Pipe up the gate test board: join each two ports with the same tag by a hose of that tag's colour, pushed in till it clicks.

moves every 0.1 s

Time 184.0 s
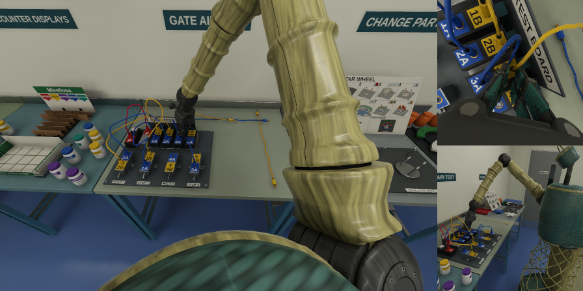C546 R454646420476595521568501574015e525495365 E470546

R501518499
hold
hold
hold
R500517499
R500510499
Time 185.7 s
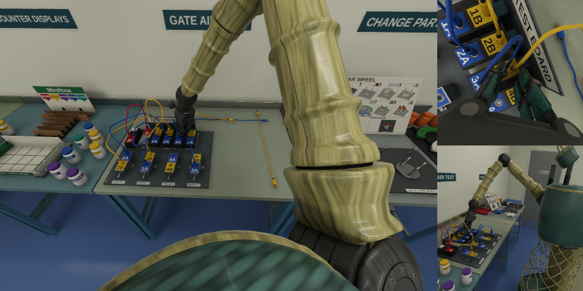C546 R455645420477595520567500574028e527495364 E470546

R499497500
R499491500499500499500
R500484500497499497500
R501477502496497495500
R503468505493496492500e528502504
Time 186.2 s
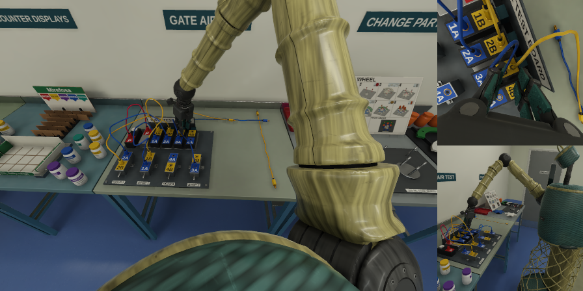C546 R455640420480596517566500575028e532494364 E470546

R507461507491495489500e527504505
R512459510490494487500e518503503
R516462513489493486500e508503503
R522468516489494486500
R526475519490494486500
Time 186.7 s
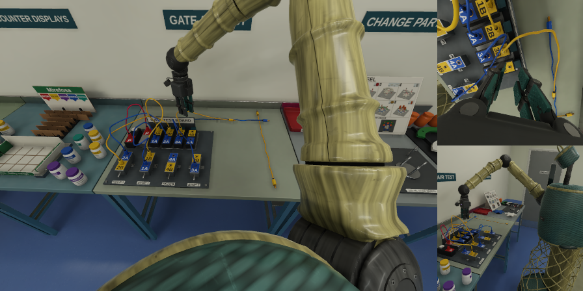C546 R463618426503600497557500582028e541495366 E470546

R531483521491493485500
R533490523491493484500
R534497524491494484500e484518511
R534502524492494484500e484521512
R536507523492493484500
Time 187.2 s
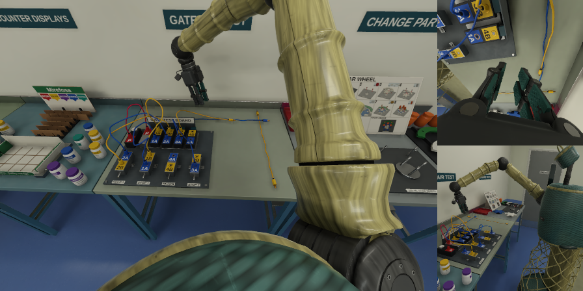C546 R479613438529594484548500588028e535503371 E470546

R536511523493493483500
R534515523493494483500
R533519522494494483500
R533523521494493483500e478534513
R532525520494493483500e478537513
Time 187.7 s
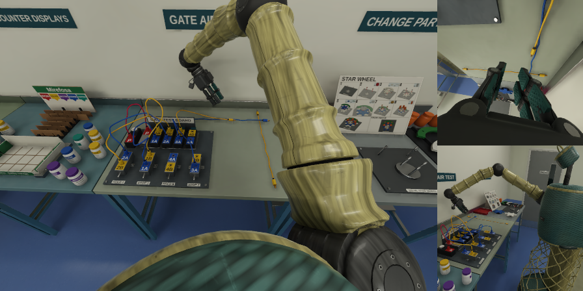C546 R498620450557579477537500593028e524518377 E470546

R529528519495493482500e476540512
R526531518496492482500
R522535515496492482500
R519536513496493483500
R514536509497493484500
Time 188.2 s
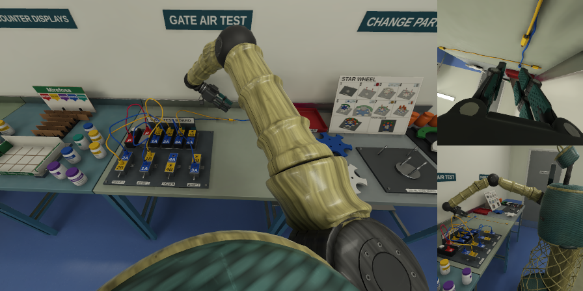C546 R512637459581554478525500597028e510542383 E470546

R510534506498494485500
R504526503498495489500
R500518501499496492500
R500509500
hold
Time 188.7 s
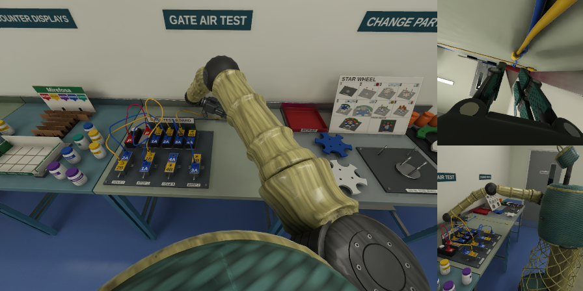C546 R516651462592535484517500598028e502559383 E470546

hold
hold
hold
R500504499
R500509498
R499511499500500499500
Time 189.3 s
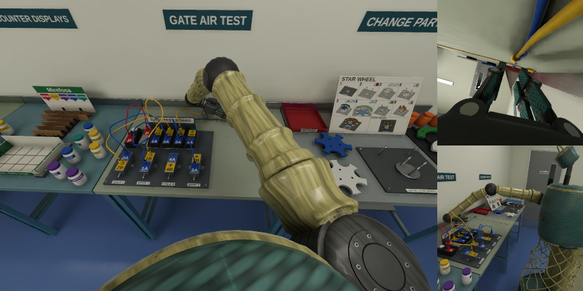C546 R516652462592535484517500599028e502560383 E470546

R499510500
R500507499e502508502
R500503499
hold
hold
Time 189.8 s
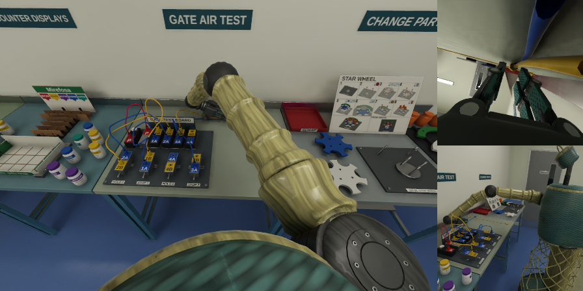C546 R516656462593534484517499599028e502563384 E470546

R500499500500500500472
R500499500
hold
hold
hold
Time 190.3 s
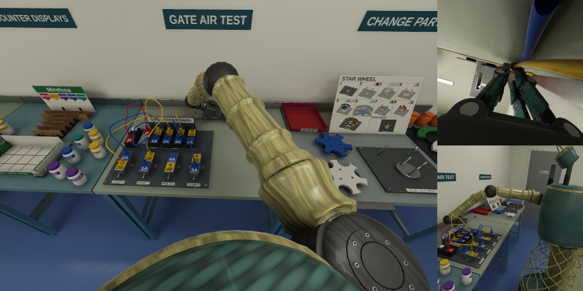C546 R516656462593534484517499599013e502563384 E470546

hold
R500489498500500504500
R500478496501498508500
R499467491502497513500
R497462485502497515500e528430493
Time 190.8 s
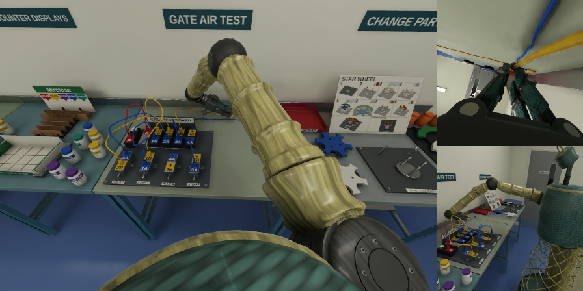C546 R516646459588547488513500599013e506547383 E470546

R493460479503497517500e534427489
R490462473502497518500e537430485
R487465468501496518500e539436482
R486468465501496518500
R484473463501497518500
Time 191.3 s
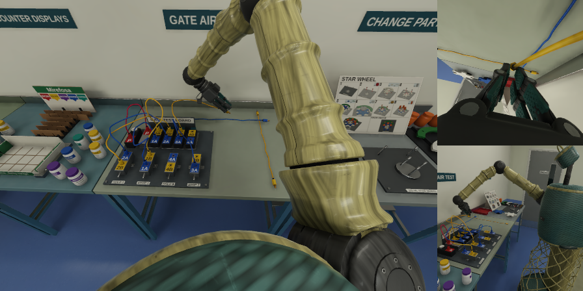C546 R510629445570571497506499600013e526510374 E470546

R482476461501497518500
R481480459500496518500e545464480
R481483457500496518500e548471481
R481487457500496518500
R480490457499496519500
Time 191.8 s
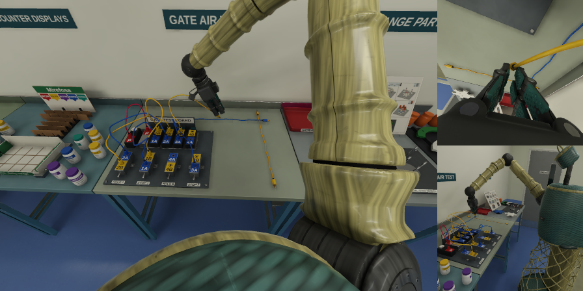C546 R499618420540592503498497600013e549491363 E470546

R479494457499496519500
R480498457499496518500e543495490
R481503458498496518500e542502494
R481508460498496518500e539507497
R481513462498496518500
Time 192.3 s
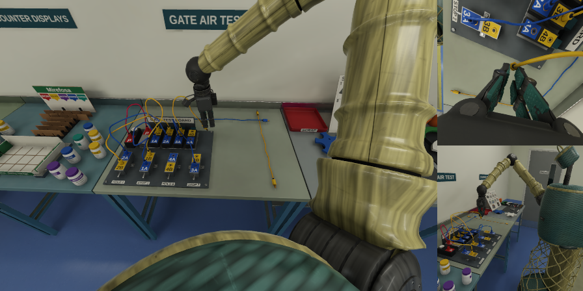C546 R488619397507600504491497600013e570487357 E470546

R482518464498496519500
R484525469498496519500
R488531475498496518500
R492534483497496517500e528534516
R495533490497497515500e527537516
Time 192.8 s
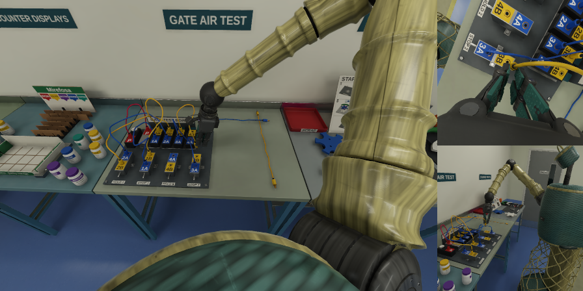C546 R482632384477597500485497599013e585499362 E470546

R499527495498498511500e520530512
R500519498499499507500e513521508
R500510500e507512505
Re502504502
hold
hold
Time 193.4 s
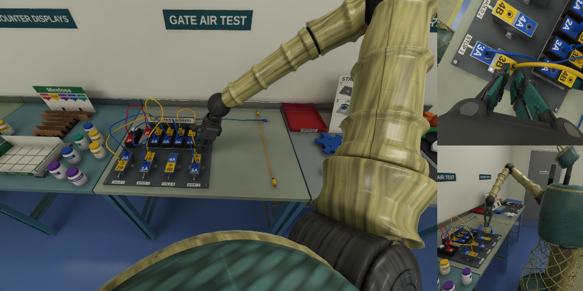C546 R481641383466594497484497599013e591509365 E470546

hold
hold
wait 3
R500504498500499501500
R500508496500499502500
R500509497
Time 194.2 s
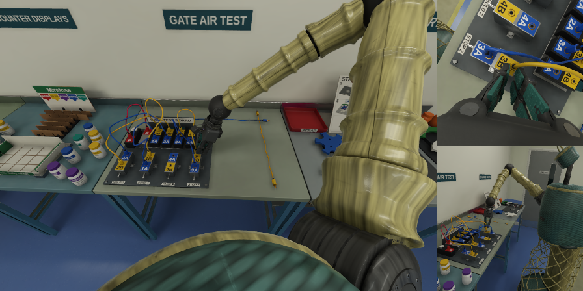C546 R481643382465594497483497598013e591510366 E470546

R499506499
R499505500
R499506500
R500507499
R500509499
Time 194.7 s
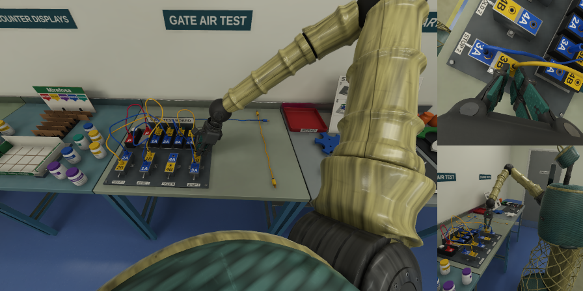C546 R481646382464593497483497598013e589511367 E470546

hold
R500506500
hold
hold
R500510499
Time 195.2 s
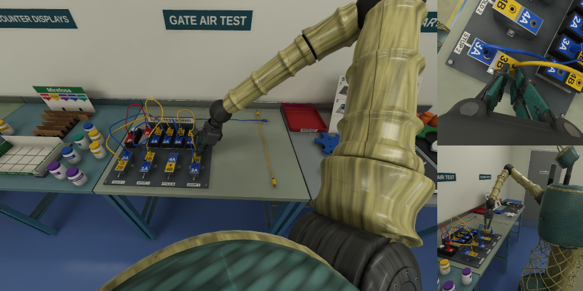C546 R481646382463593497483497598013e589511368 E470546

R501514499
R501518499
R501522500
R501521500
hold
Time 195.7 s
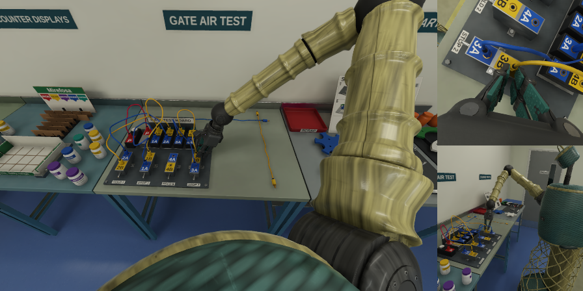C546 R481649382461592497483496598013e590513369 E470546

R501516499500501495500
hold
hold
R501509500e485496503
R501503500
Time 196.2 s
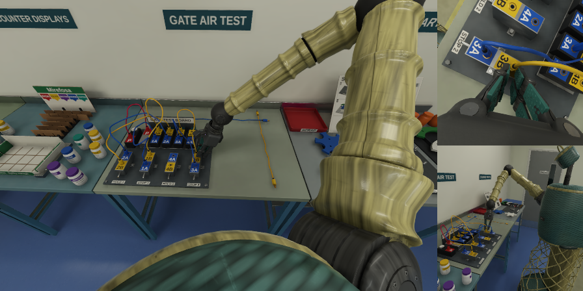C546 R481648382462592497483497599013e590513369 E470546

R501500499
R501498499
R500497499
hold
R501498500
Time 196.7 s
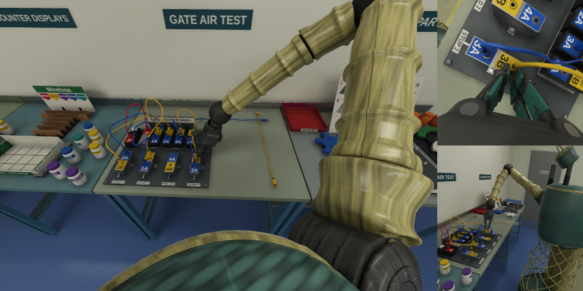C546 R481648382465594497483497599013e587510368 E470546

hold
R501498499500500500515
R501499499
hold
R499500500
R499500500
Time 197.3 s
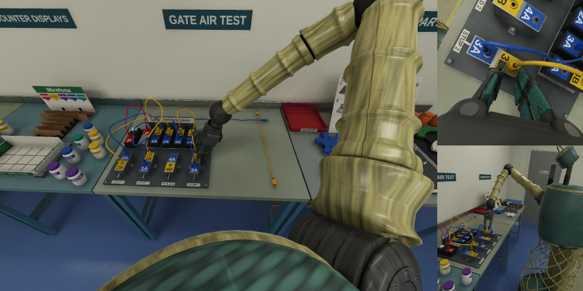C546 R482648382465593497483497599028e588511368 E470546

R500497500
R500492500500500499500
R500483500501500497500
R500476500501501494500
R503465503501502489500e493474486
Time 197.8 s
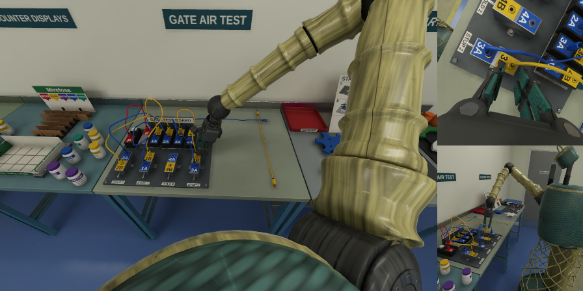C546 R482641382469595498484497599028e587505365 E470546

R508458508502502486500e493470482
R517457516502502484500e492469480
R525460522502503482500e491471481
R531466528501503482500
R535474532501502482500
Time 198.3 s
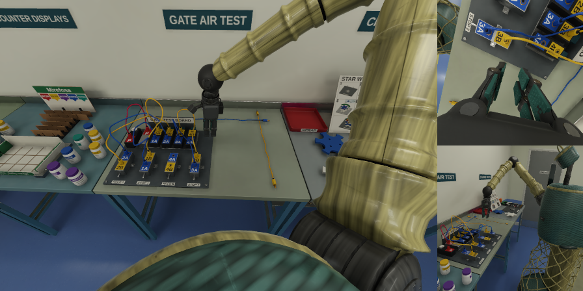C546 R491621390495600502487497599028e584491355 E470546

R538482535501503482500e484485493
R540488536502503482500e482489497
R540494537502502482500e480493501
R541498537501502482500e477497505
R541502537501503482500e475500508
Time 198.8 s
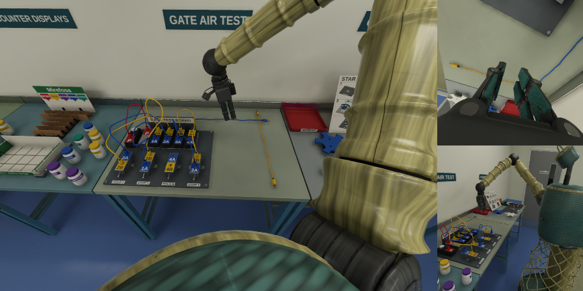C546 R512613410526596503491499600028e576486354 E470546

R541505537501503483500e474504511
R541509538501503483500e473508514
R541512537501502483500e471512517
R540514536501502483500e470516519
R538516536501502483500e470520521
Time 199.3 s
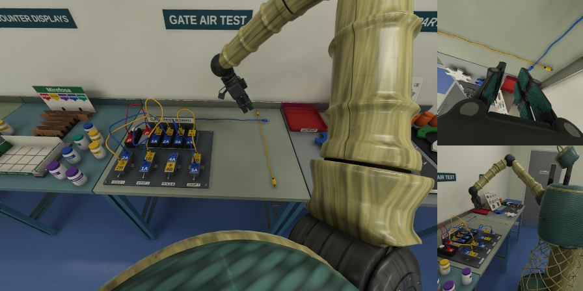C546 R536618432557582501497500600028e562491362 E470546

R537520535501502483500e469526524
R538523534500502483500e469531525
R536526534500502483500e469537526
R534529533500502483500e469543527
R532533530500502482500e468550527
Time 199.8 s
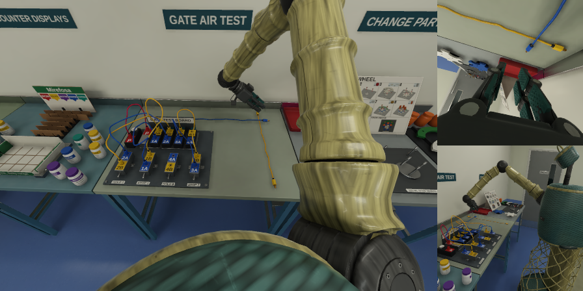C546 R556631450579561497503501600028e547510375 E470546

R528536527500502482500
R522537521500502483500
R515535514500501485500
R508527507500501489500
R503518503500500493500e489530508
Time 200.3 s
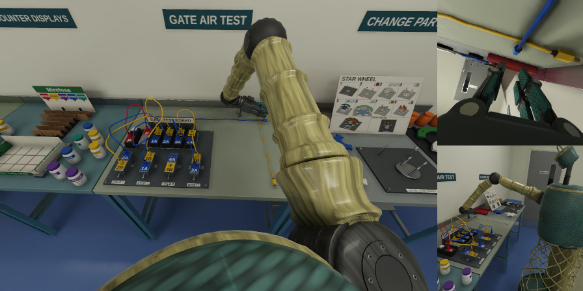C546 R566649460593537493507501600028e531537386 E470546

R500509500500500496500
R500503499
hold
hold
hold
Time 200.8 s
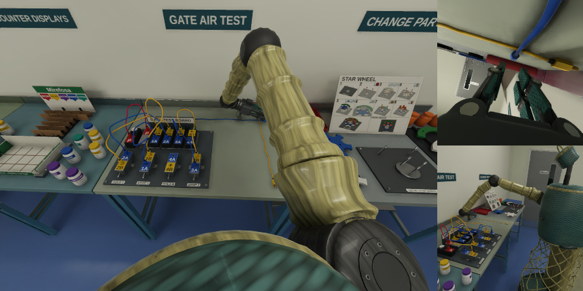C546 R566651461594533493508500600028e530541387 E470546

R501506499500499500500
R502512497
R501513497500499500500
R500510499
R499506499
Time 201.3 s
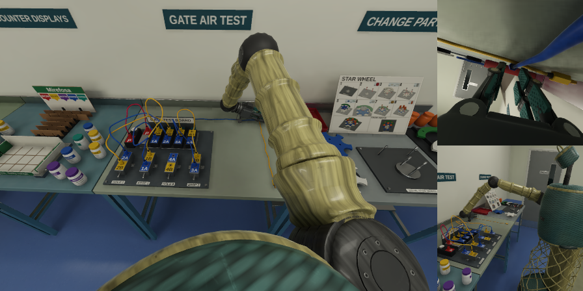C546 R567657460594533494506500600028e529545387 E470546

R499503499
hold
hold
R500499500500500500472
hold
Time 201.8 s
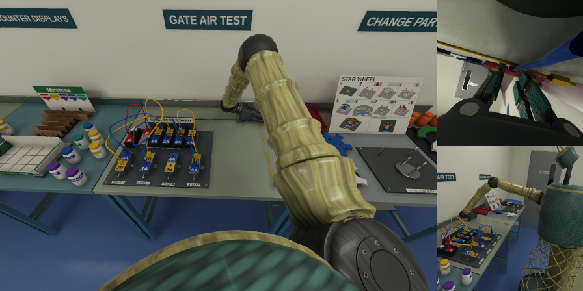C546 R567657460594533494506501600020e529545388 E470546

hold
hold
hold
hold
R500489499500501501500
R500476499500501503500
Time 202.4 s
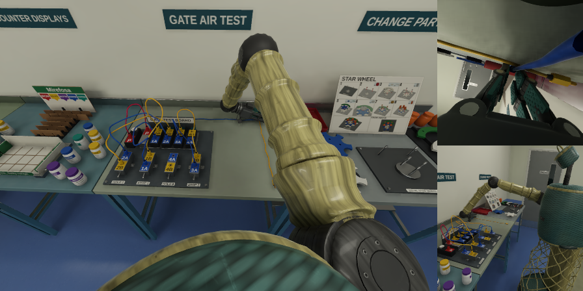C546 R567657460594533494506501600015e529544387 E470546

R500462499501502504500e516465492
R501453498501503505500e520460490
R502448498500503506500e521457487
R503446498500503506500e520457485
R503445497501503506500e521458483
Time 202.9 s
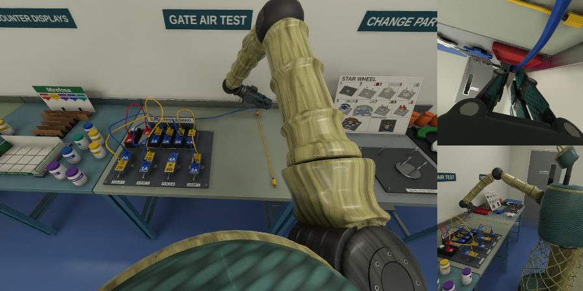C546 R568631460590543490510500599015e539522381 E470546

R502445496501503506500e521461482
R503445496500503506500e521463481
R503446496500503506500e520466481
R503446495501504506500e520468480
R504445495501504506500e520470479
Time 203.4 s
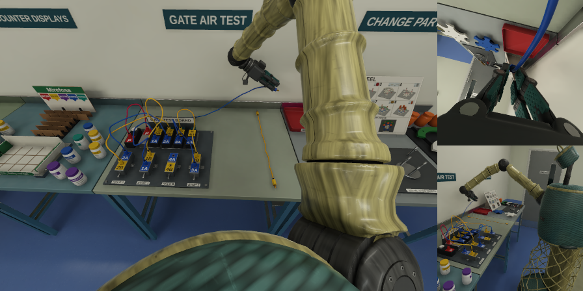C546 R569604458584553487515501599015e551501370 E470546

R504445495501503506500e520472479
R504445494501503506500e520474478
R504446494501503506500e519476478
R504446494502504507500e518478479
R504446494502504507500e517480479
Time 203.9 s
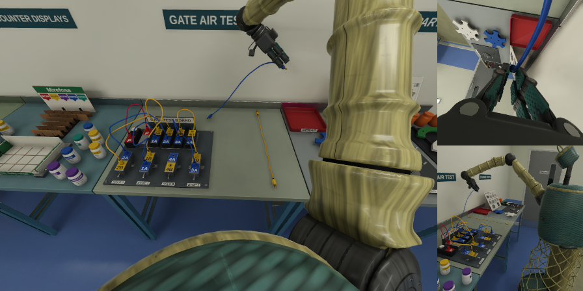C546 R572571455574565483522500598015e562487358 E470546

R504446493502504507500e517482480
R504446493502504508500e517484481
R505451493502505510500e519488482
R506475494504506513500
R506504495505507515500
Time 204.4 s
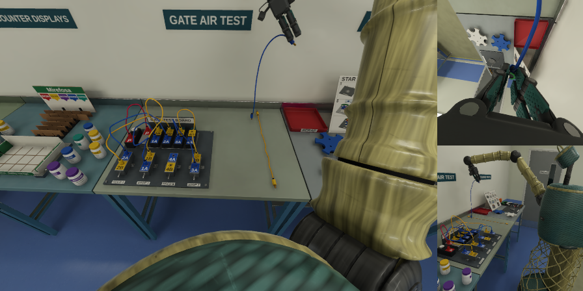C546 R575546452559579482530500595015e574479348 E470546

R505531497505506514500
R502548498505506513500
R497554497505506513500e532516502
R490551493505505512500e531516501
R478545487505505511500e524510498
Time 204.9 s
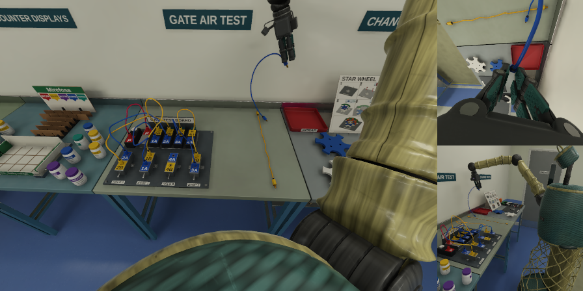C546 R574570449536592484541500591015e590486348 E470546

R467538483505505510500e516505496
R459530481505504509500e509501496
R454525479504503508500e505499496
R453520478504503507500e501498498
R454519478503503507500e499498498
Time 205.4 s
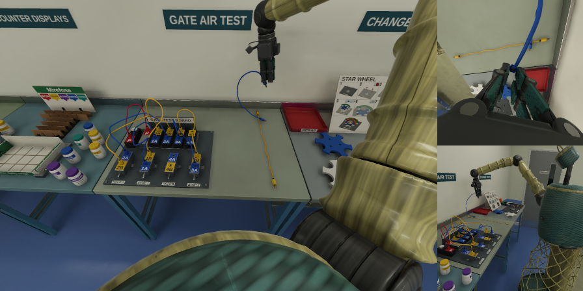C546 R553588439521597490548499588015e594486346 E470546

R453520479503503508500e496497499
R452520479504503507500e494497500
R452519478504503507500e492497502
R452518478504503507500e489497503
R453519479504503506500e486497504
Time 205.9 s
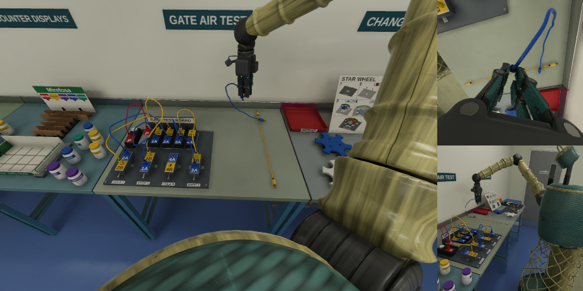C546 R527599428508600496553499585015e589484347 E470546

R454521479504503506500e484498505
R454523480504503507500e482498506
R454524480504503507500e478499508
R455526481504503506500e475499509
R457529482504503506500
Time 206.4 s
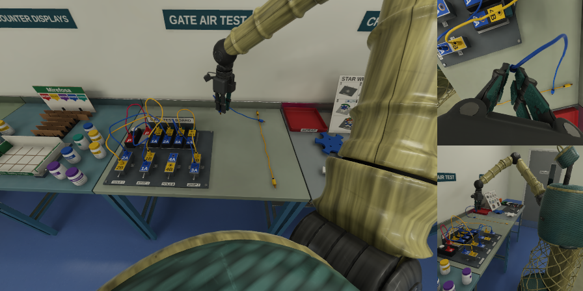C546 R502612417497600503559499581015e577483351 E470546

R460533483505503507500
R462537484505503507500
R463538486506503507500
R463538488506503507500
R465532489506503507500
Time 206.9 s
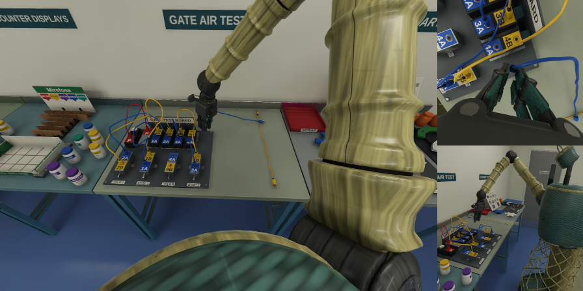C546 R483630409486598512563499577015e553483356 E470546

R468523491506503506500e447499499
R474513493504502505500e458498496
R482505496503501503500e469497495
R491501498e484498497
Re495500499
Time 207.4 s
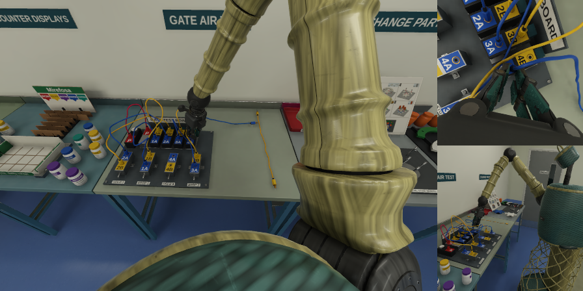C546 R470639405479596520567499575015e533482354 E470546

R499500500500500501500
hold
hold
R500500500
hold
